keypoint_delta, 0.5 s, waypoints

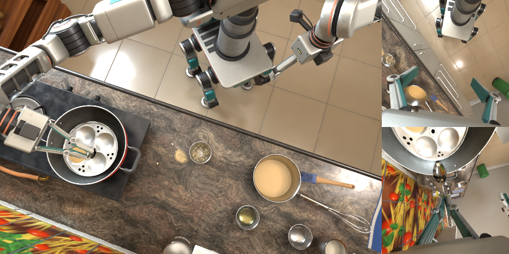R -295 723 71, 76 56 -33, 40 0 92, 8. L 314 778 341, 0 100 0, 90 0 43, 144. Camera 1068, -1 98 19, 100 1 0

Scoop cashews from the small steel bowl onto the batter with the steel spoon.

R666481483461557541452557535 L500500500500500500500500500
